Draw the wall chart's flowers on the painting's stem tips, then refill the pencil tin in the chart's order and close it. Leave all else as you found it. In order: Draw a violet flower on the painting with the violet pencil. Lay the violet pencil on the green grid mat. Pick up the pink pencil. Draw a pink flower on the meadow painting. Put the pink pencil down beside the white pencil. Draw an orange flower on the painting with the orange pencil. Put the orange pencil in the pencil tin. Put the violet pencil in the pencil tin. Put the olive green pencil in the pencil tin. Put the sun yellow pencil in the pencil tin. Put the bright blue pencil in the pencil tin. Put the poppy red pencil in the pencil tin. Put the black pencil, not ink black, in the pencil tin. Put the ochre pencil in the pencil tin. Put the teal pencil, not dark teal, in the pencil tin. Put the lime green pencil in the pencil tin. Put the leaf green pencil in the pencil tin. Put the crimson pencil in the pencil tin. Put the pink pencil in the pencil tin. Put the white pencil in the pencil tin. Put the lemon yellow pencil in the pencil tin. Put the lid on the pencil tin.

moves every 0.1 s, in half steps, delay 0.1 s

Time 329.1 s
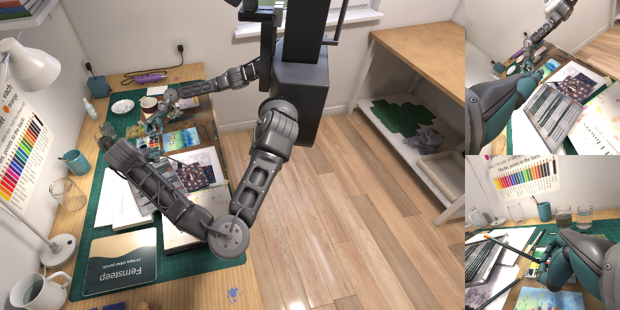C548 R396710472512571431402500482000t517536606i519553607m506545562r490544556e500675539 L423669384501600494513494401029t556396574i527357597m504346602r482355597e491645313

R527478465510474502500
R535484454510466502500
R541488449511464504500
R541490449513464506500
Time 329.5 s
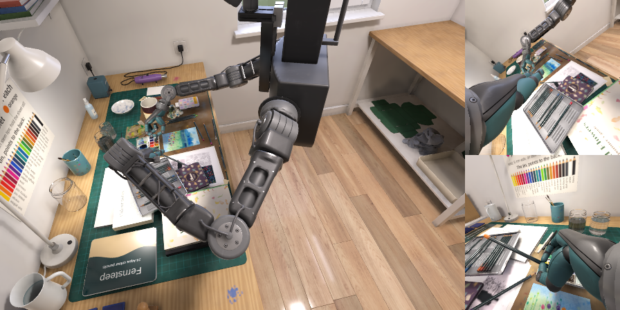C548 R403706465524576439407500463000t517536606i519553607m506545562r490544556e497673538 L423669384501600494513494401029t556396574i527357597m504346602r482355598e492645313

R543494449513462506500e482486487
R541494449511462506500e479486483
R541496449509464507500e483490480
R543496449509464509500
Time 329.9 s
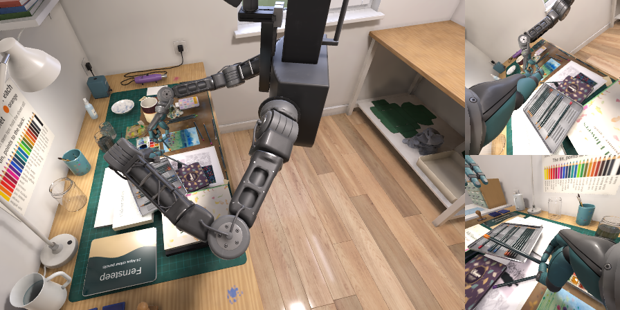C548 R412705455534582454420500440000t517536606i519553607m506545562r490544556e493670534 L423669384501600494513494401029t556396574i527357597m504346602r482355598e491645313

R545494449509462509500
R545496449510462511500
R543494449508464511500
R543496449508464511500
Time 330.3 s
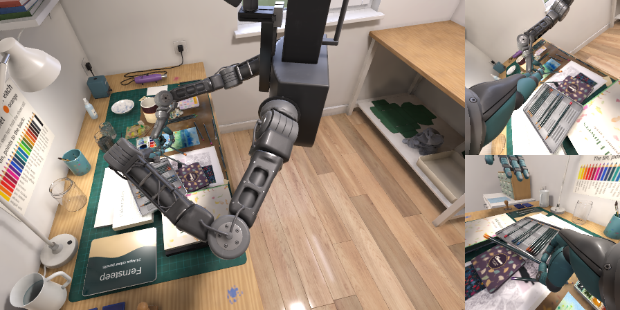C548 R421704444538588470439499421000t517536606i519553607m506545562r490544556e490669529 L423669384501600494513494401029t556396574i527357597m504346602r482355598e492645313

R545496449508462511500
R545496449506462511500
R545496449506464511500
R545496450504464514500
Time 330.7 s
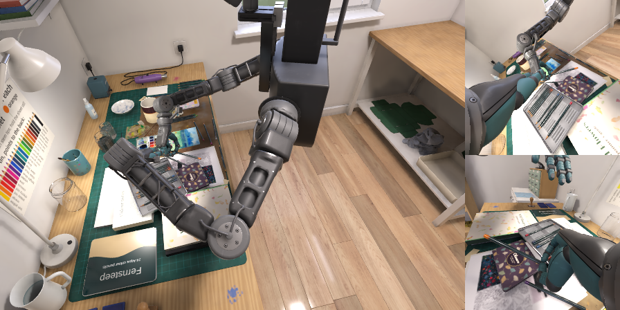C548 R431703434536592485463500407000t517536606i519553607m506545562r490544556e487668523 L423669384501600494513494401029t556396574i527357597m504346602r482355598e492645313

R545496450504464514500
R545496450502464512500
R547496450502464512500e489490469
R547498450500464514500
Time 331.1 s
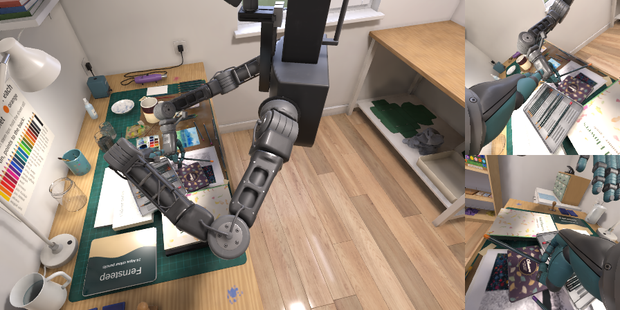C548 R441703423529596498492500400000t517536606i519553607m506545562r490544556e485667516 L423669384501600494513494401029t556396574i527357597m504346602r482355598e492645313

R545496450500462514500
R547496450498462514500e489490467
R545496452498464512500e484476474
R540496459498470510500e483470480
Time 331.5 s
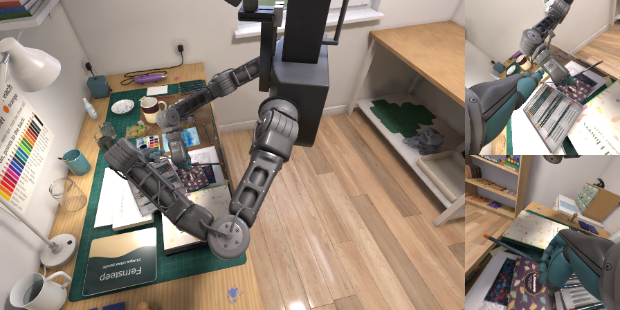C548 R450702414519598503516500401000t517536606i519553607m506545562r490544556e482664509 L423669384501600494513494401029t556396574i527357597m504346602r482355598e492645313

R531496465497474509500e483466482
R523498476497480507500e488476488
R516498483499488504500e493484493
R509500493498494502500e495492497
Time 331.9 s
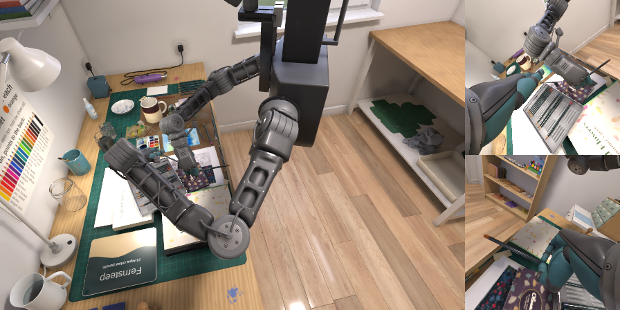C548 R455702408513599505533500406000t517536606i519553607m506545562r490544556e480658506 L423669384501600494513494401029t556396574i527357597m504346602r482355598e492645313

hold
hold
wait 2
R498500502
R496500503
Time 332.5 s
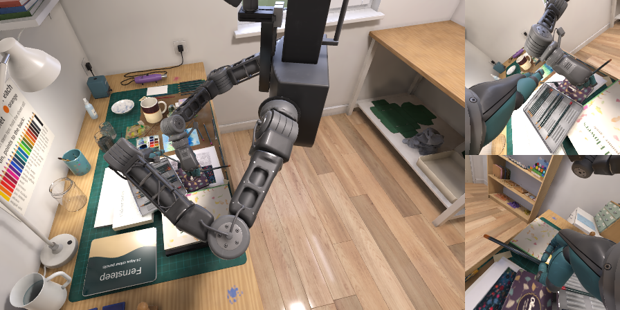C548 R456702407512599504535500406000t517536606i519553607m506545562r490544556e479658506 L423669384501600494513494401029t556396574i527357597m504346602r482355598e492645313

hold
hold
R500498500
hold
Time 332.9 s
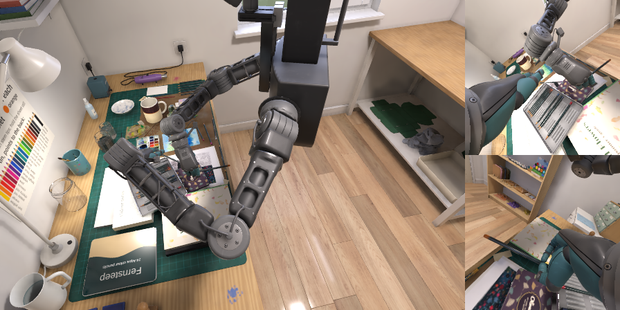C548 R456702407512599504535500406000t517536606i519553607m506545562r490544556e479658506 L423669384501600494513494401029t556396574i527357597m504346602r482355598e492645313

B502501501
B510504506
B522509512
B535515519
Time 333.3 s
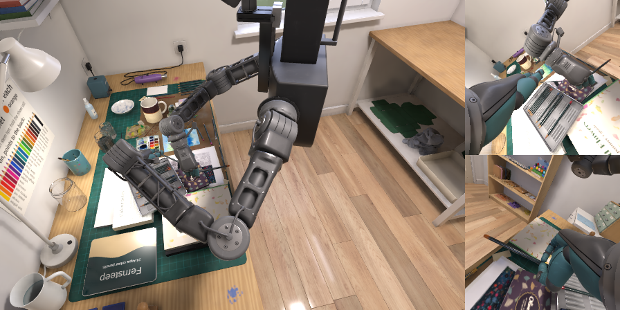C548 R453702405512599504536500407000t517536606i519553607m506545562r490544556e474658505 L421670382502600494515494401029t556396574i527357597m504346602r482355598e489645311

R491498497 B546520525
L495498497 B554522529
B559522531
B560521532
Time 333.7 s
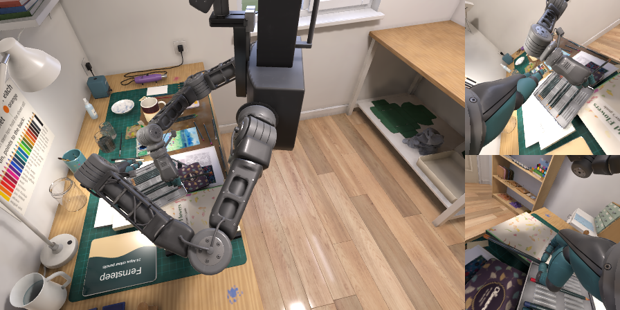C548 R432702393511599505544500410000t517536606i519553607m506545562r490544556e446658494 L402669367502600494523494403029t556396574i527357597m504346602r482355598e477645302

B559519532
B555517530
B548514526
B538509520
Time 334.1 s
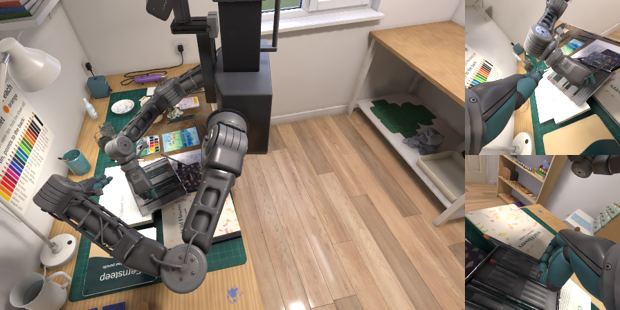C548 R410702379511599506552500415000t517536606i519553607m506545562r490544556e417658482 L383669350502600494532494405029t556396574i527357597m504346602r482355598e465645294

B526506514
B513503507
hold
hold
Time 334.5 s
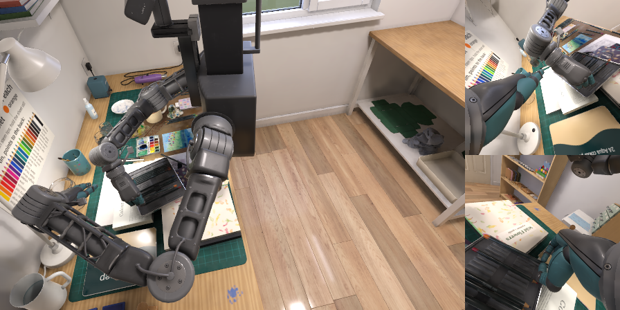C548 R406702376511599507554500416000t517536606i519553607m506545562r490544556e409658479 L379669347503600494533494406029t556396574i527357597m504346602r482355598e461645292

hold
hold
hold
hold
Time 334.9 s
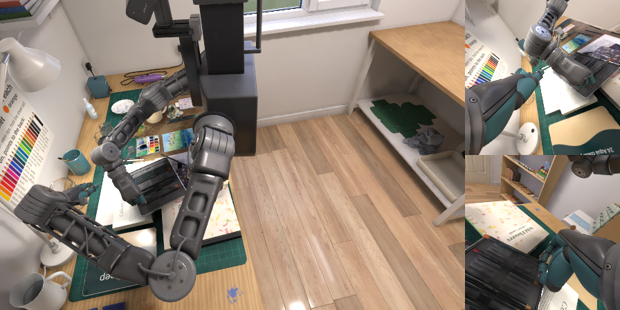C548 R407702377511599507553500416000t517536606i519553607m506545562r490544556e409658479 L380669347502600494533494406029t556396574i527357597m504346602r482355598e462645292

hold
hold
R500486500e492482503 L498492500502500502500
R500478500e486468504 L498486502504500501500
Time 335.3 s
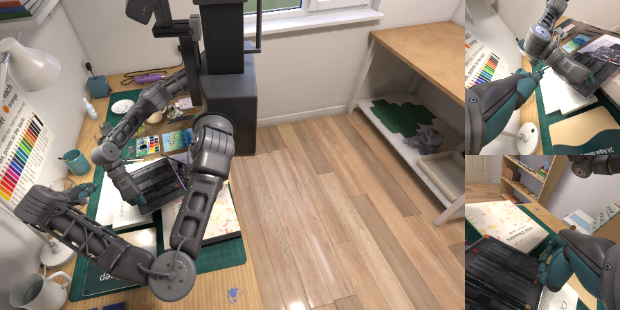C548 R407701377511599507553500415000t517536606i519553607m506545562r490544556e408657479 L380669348502600495533495406029t556396574i527357597m504346602r482355598e462645292

R500496498e488472502 L496480503507500503500
R501522496e492480499 L494480503509500505500
R503530495 L496490501
R502524498 L498504500
